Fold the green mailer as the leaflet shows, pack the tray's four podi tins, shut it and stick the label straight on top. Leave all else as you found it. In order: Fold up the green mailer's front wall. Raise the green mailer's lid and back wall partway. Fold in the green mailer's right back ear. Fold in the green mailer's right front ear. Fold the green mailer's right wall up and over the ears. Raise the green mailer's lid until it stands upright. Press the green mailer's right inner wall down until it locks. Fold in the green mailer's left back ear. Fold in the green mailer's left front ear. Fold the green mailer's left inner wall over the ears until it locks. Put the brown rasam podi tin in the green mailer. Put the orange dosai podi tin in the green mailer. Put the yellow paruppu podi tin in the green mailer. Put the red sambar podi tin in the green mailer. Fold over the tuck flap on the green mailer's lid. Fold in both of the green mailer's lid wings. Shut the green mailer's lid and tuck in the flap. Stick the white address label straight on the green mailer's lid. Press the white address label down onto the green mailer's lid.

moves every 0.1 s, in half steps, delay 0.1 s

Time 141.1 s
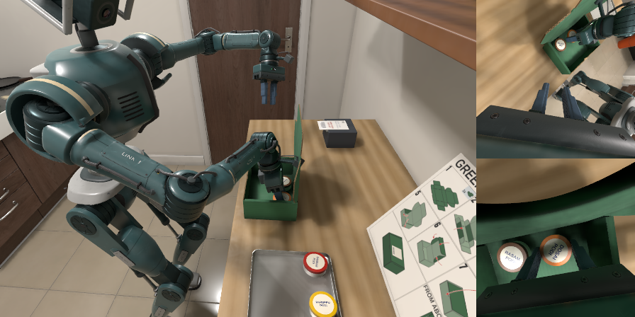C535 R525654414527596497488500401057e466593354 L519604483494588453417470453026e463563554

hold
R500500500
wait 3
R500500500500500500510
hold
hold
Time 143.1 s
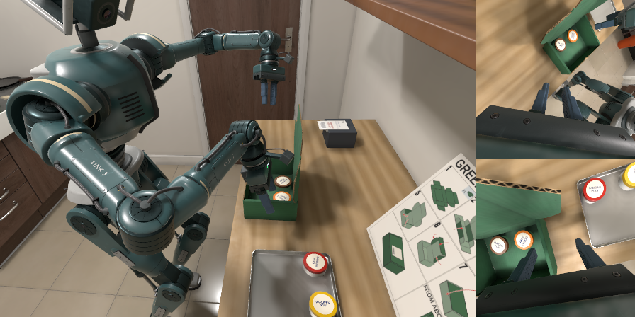C535 R513633387529596497483502401075e456584329 L519604483494588453417470453026e463563554

R505508378500508500500e435488440
R521510380500508500500e452484457
R538510385498508501500
R549508390498508501503
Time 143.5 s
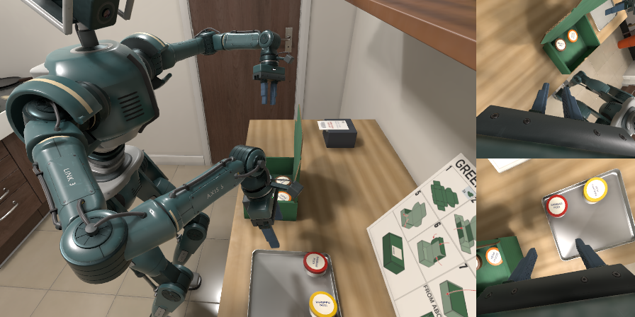C535 R515634362529595496478503403075e442581316 L519604483494588453417470453026e463563554

R553510392498506504500
R554510391498506504500
R556510393497508502500
R547512408497508502500
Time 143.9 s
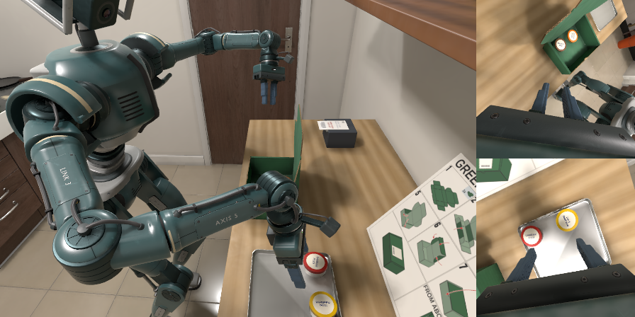C535 R527636339527596494473501404078e441580315 L519604483494588453417470453026e463563554

R525516452
R507516488
R499510503499500498500
hold
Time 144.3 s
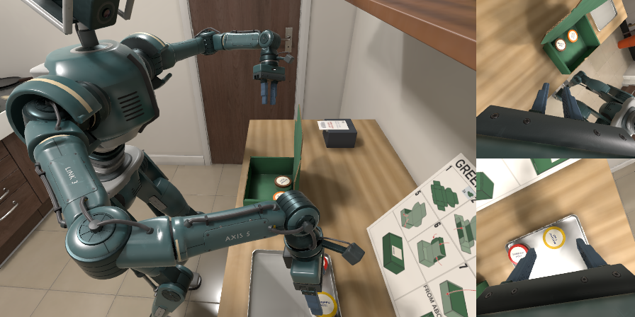C535 R532639329526596492470500404078e444581317 L519604483494588453417470453026e463563554

hold
R507524500
R514546500
R517554500
